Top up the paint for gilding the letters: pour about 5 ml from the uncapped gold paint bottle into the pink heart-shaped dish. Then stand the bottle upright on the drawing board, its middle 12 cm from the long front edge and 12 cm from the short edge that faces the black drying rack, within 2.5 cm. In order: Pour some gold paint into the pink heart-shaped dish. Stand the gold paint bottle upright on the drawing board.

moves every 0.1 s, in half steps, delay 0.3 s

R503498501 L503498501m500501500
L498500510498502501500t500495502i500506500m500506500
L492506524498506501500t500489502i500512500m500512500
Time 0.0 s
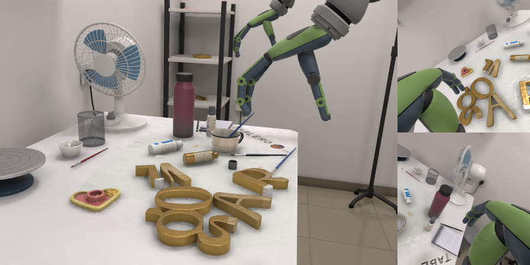C516 R551528586500600500403500525118t515472641i523610644m506610644e667445570 L539539419500600500597500475118t515527641i523390644m506390644e649444397

L482514552497512504500t500489501i500512500m500512500
L470522583494518505500t500492503i500512500m500512500
L462530609492524506500t500489501i500512500m500512500
L456538624490528507500t500487501i500505500m500506500
L453542632489532510500t500489501i500504500
L453546632489532510500t500505498i500503500m500502500
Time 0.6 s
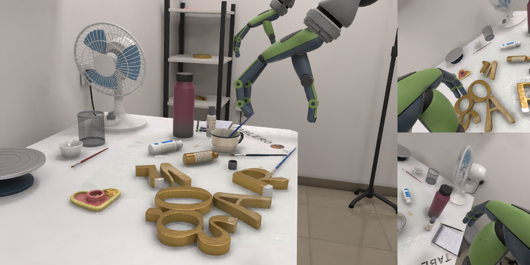C516 R551528586500600500403500525118t515472641i523610644m506610644e667445570 L536541427498600498595501469094t515515645i523407644m506407644e643445399

R502498499 L453548632489534510500t500501497i500505500m500505500
L454550629489532510500t500498500i500503500m500501500
L456554628489534510500t500485503i499511499m500505499
L455558627489534510500t500502498i500501500m500501500
L457560623489534510500t500501498i500497500
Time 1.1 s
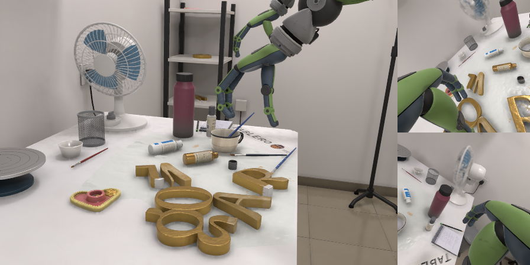C516 R551528586500600500403500525118t515472641i523610644m506610644e667445570 L526550452492599492587503450079t515508644i523415644m506414644e627451409

L457562618489532510500t500501500i500501500m500503500
L460566615490532512500t500498500i500498500m501500500
L462568609489532510500m500499500
L463572607489534510500
L463576604491534509500
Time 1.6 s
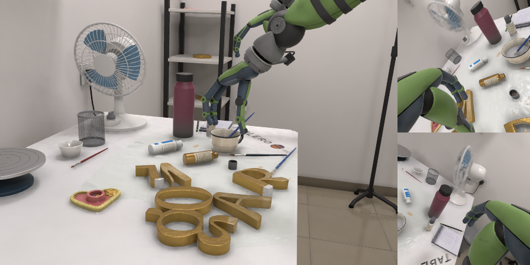C516 R551528586500600500403500525118t515472641i523610644m506610644e667445570 L516562475484598487573503432070t515503645i523419644m506417643e611460423

L464578601491532509500
L466580596491532509500
L472572582491528509500
L478560563493522508500
L487540540496516506500
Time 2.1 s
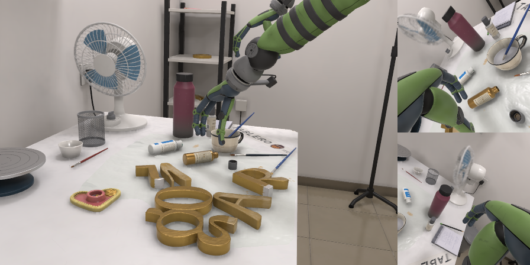C516 R551528586500600500403500525118t515472641i523610644m506610644e667445570 L508576496475596484557501418073t515503644i523416644m506416644e598474434

hold
hold
L501500502
hold
hold
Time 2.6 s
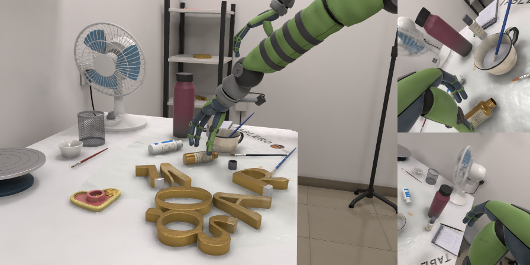C516 R551528586500600500403500525118t515472641i523610644m506610644e668445570 L504586506470594484546500411073t515503644i523416644m506415644e593482439

hold
hold
hold
L504496498
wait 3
Lt500499500
L502502499t500495501i500505500m500505500
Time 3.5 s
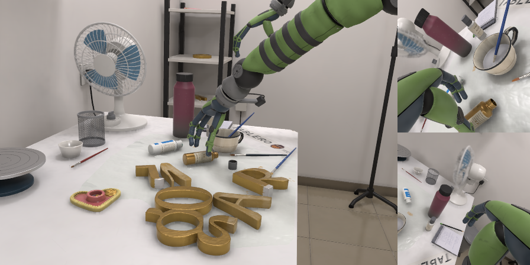C516 R551528586500600500403500525118t515472641i523610644m506610644e667445570 L504586506469594485545500411072t515503644i523416644m506415644e593482439

L500506500
L499510498t500495501i500505500m500505500
L499512498t500495501i500505500m500505500
L499514498t499500500i500501500m501500500
L499514498t500491501i500506499m500503499
L500514500t500498500i500502500m500502500
L500514500t500494501i500505500m500503500
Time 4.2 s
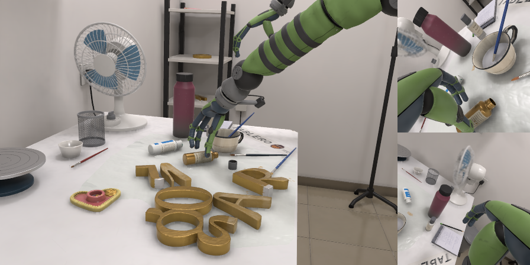C516 R551528586500600500403500525118t515472641i523610644m506610644e667445570 L504587506469594485545500411058t515496646i523423644m506423644e592483439

L500512500t500502500i500499501m500500501
L500512500
L502512499t500503499
L502512499
L502512499
